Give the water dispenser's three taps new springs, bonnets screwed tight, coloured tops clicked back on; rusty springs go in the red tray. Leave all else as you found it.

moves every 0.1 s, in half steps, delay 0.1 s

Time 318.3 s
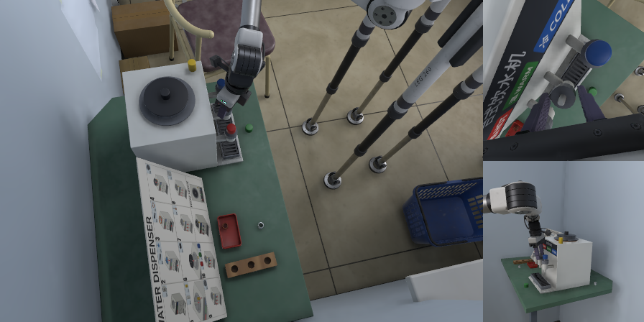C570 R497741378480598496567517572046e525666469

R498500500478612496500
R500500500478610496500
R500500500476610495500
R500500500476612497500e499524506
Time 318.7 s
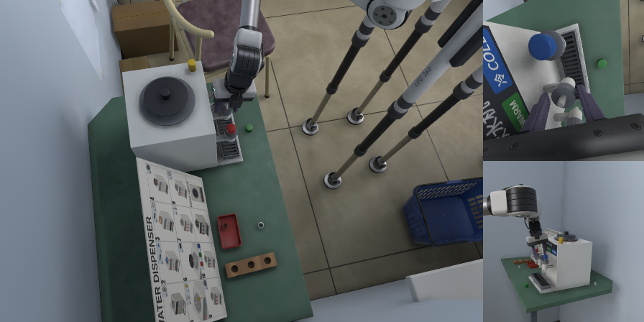C570 R497741378480598496598520508046e525668469

R500500500478612496500
R500500500478612496500
R500500500476612495500
R500500500476612497500
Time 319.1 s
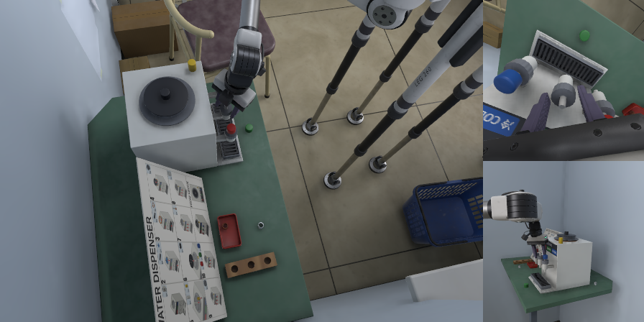C570 R497740378480598496572512431046e525672470

R500500500478610496500
R500500500478610496500
R500500500476612495500
R500500500476612495500
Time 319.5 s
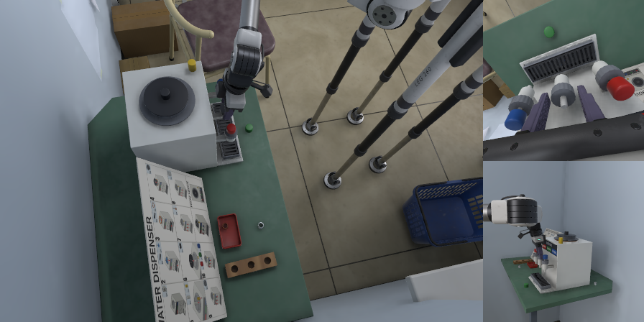C570 R497740378480598496489493401046e525677471

R500500500478612496500
R500500500480604496500
R500502500486566498500
R500500500
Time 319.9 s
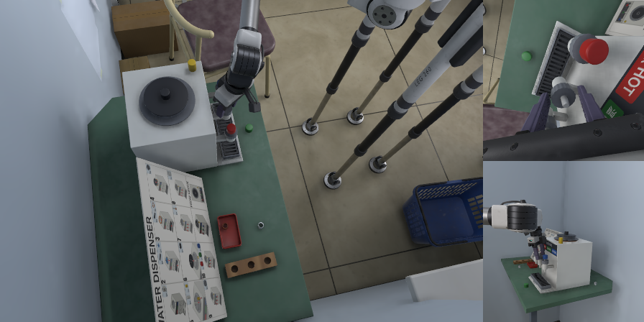C570 R497741378480598496429482432046e525681471

R500500500500504500500
R500500500500500500480
hold
R500500500
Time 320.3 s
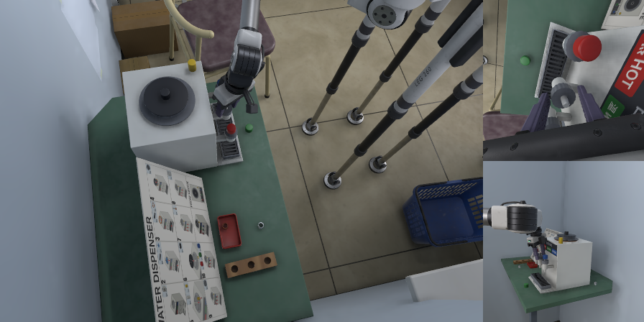C570 R497741378479598495427482434046e525681471

hold
hold
R498500498500500500500
R498500498502494500500
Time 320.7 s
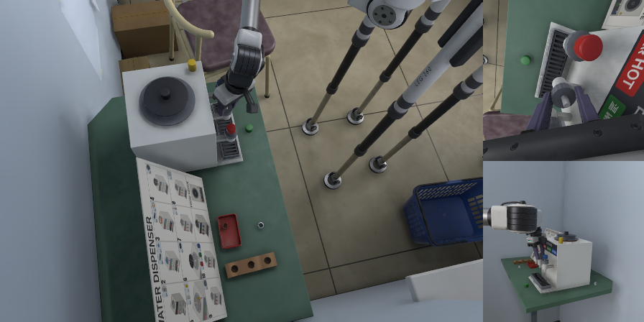C570 R497741379480598496427482434037e525681471

R498500498508458501500e498500498
R498500498516420504500
R498500498520402504500
R498500498522398504500
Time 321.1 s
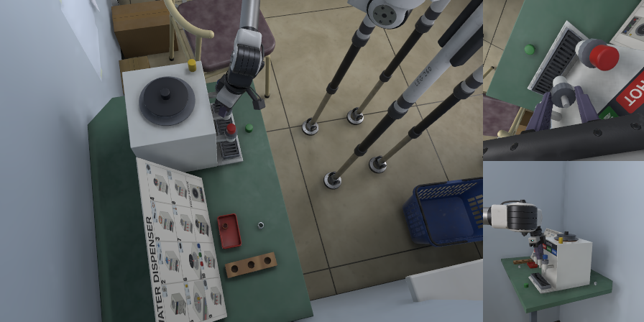C570 R497740378480598496466489407036e524679471

R498500498522396504500
R500500500522396504500
R500500500522396504500
R500500500522396504500
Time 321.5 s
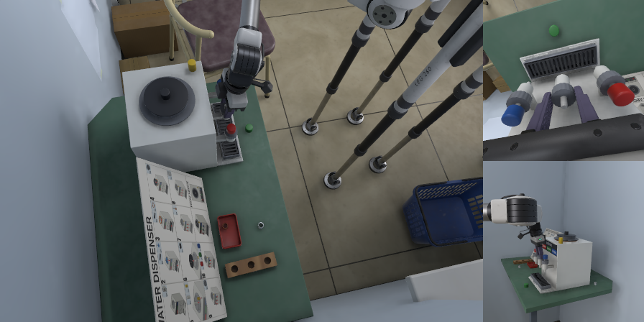C570 R497740378480598495539503408036e525675471

R500500500524398505500
R500500500523398507500
R498500500523398509500
R498500500523398509500e499488494
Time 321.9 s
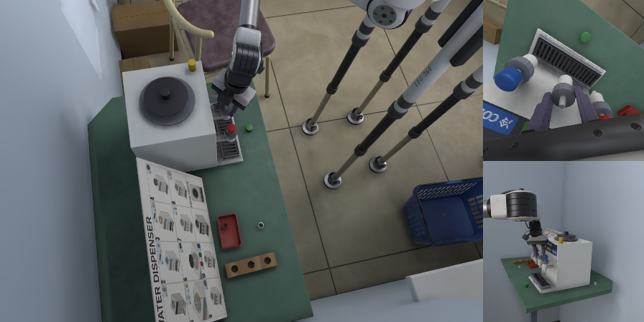C570 R497740378481598495590515460037e525671470

R498502500523398509500
R498502500521398508500
R498502500521398506500
R498502500519398506500
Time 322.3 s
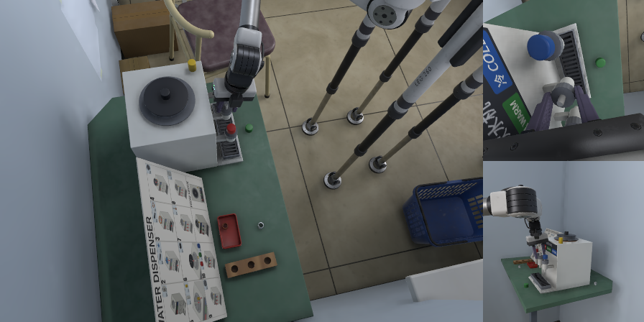C570 R497740378481598496595520525037e525669469

R498502500519398506500
R498502500522398504500
R498502500522398504500
R498502500522398504500
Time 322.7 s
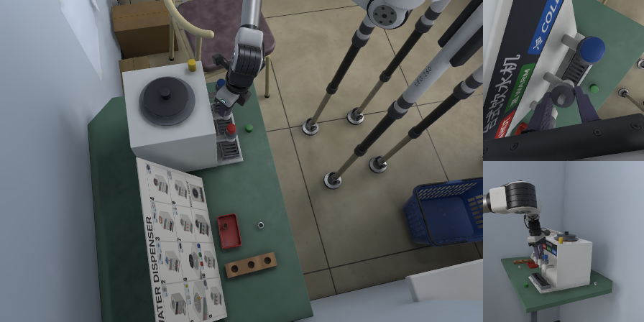C570 R497740378480598496551514585036e525665469

R498504500522398504500
R496502500520404504500
R496498500512440501500e500502500
R496492500506478501500
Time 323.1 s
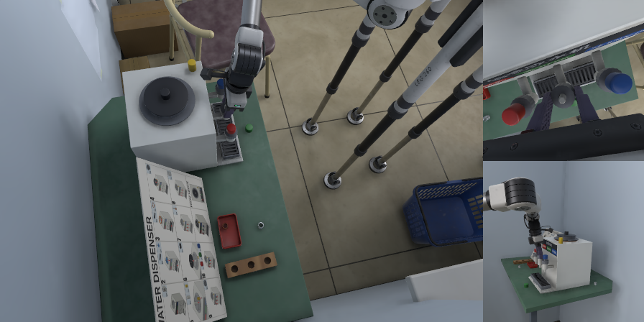C570 R498740378480598495483501599036e526663469

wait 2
R498498500
hold
R498496500
R498480500
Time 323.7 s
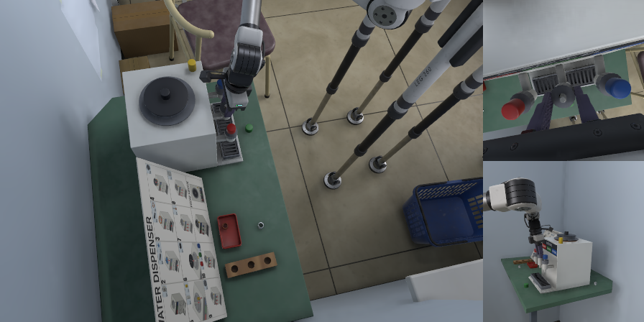C570 R497739378480598496479500598036e525663468

R498462500
R502446500
R504436498
R517446490
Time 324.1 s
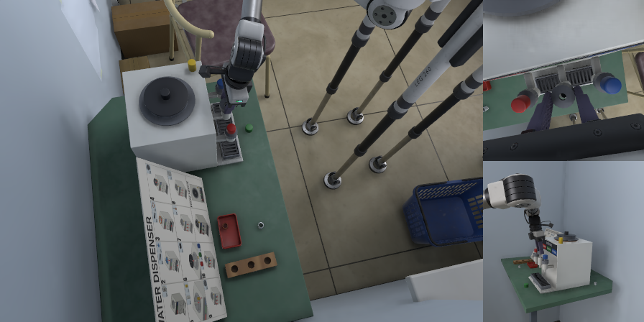C570 R497730378480598496480500598036e527657469

R534468482500500500500
R554504470
R562534465
R560564467
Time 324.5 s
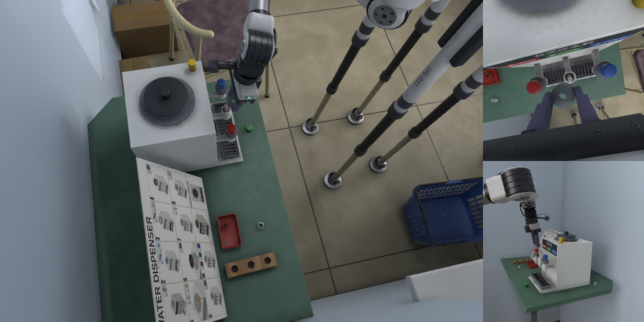C570 R504725375480598496480500598036e527655467

R550584471
R535596480
R524600487
R521600490
